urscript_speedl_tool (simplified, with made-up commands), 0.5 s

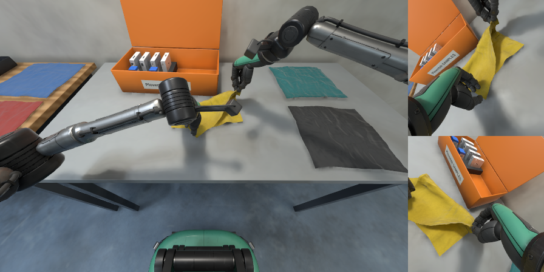R 124 287 421, 0 100 -2, -55 2 84, 0, tips 15 46 121, 18 58 125, 4 55 124, -12 51 122, -28 53 109. L -31 346 287, -1 100 0, 0 0 -100, 15, tips 15 -32 125, 21 -62 125, 4 -62 125, -13 -62 121, -28 -64 109. Base. Head 0 38. Camera 369, 0 80 60, 100 0 0

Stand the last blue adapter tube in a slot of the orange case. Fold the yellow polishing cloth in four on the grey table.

right: speedl(in_tool([0.000, 0.000, 0.000, 0.00, 0.00, 0.00]), a=5)
right: rq_move(255)
right: set_thumb([0.000, 0.000, 0.000])
right: set_index([0.000, 0.000, 0.000])
right: set_middle([0.000, 0.000, 0.000])
right: set_ring([0.000, 0.000, 0.000])
right: set_little([0.000, 0.000, 0.000])
left: speedl(in_tool([0.000, 0.004, 0.000, 0.00, 0.00, 0.00]), a=5)
left: rq_move(169)
left: set_thumb([0.000, 0.016, 0.000])
left: set_index([0.000, -0.015, 0.000])
left: set_middle([0.000, -0.015, 0.000])
left: set_ring([0.000, -0.015, 0.000])
left: set_little([0.000, -0.016, 0.000])
set_base([0.000, 0.000, 0.000])
set_head([0.00, 0.00])
